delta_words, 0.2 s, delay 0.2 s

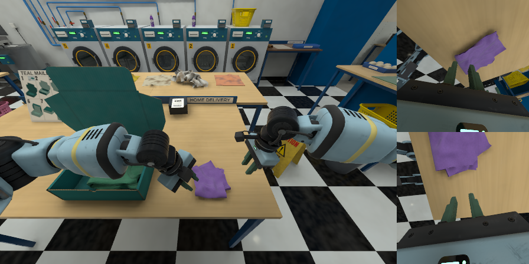R 179 418 273, -19 98 0, -12 -3 99, 28. L -22 435 221, 41 91 4, 54 -28 79, 27. Base. Head 0 42. Camera 513, 0 67 74, 100 0 0

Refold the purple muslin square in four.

R left 28 down 10 away 5 tipnear 1 cw 3 tipright 1 close 3 L right 8 down 7 near 7 tipnear 6 ccw 12 tipright 2 open 3 B500500500
